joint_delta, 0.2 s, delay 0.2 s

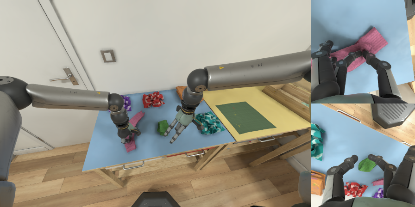R joints 117 34 -117 121 -70 14 48, 451 -155 925, 0 0 -100, -59 81 0, 24, tips 0 -22 145, 23 102 129, 0 20 147, -23 102 129. L joints 100 34 -117 114 -66 -2 143, 456 156 811, 0 -1 -100, -90 43 -1, 0, tips 0 7 146, 23 -78 145, 0 -9 148, -23 -77 145. Torso joints 682. Base. Camera 138 -2 1414, 73 -2 -69, -3 -100 0

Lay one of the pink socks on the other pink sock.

R500500500500500500500501t500500500i500500500m500500500r500500499 L525500518500473536503500t500465476i500500500m500548462r500500500 B500500500
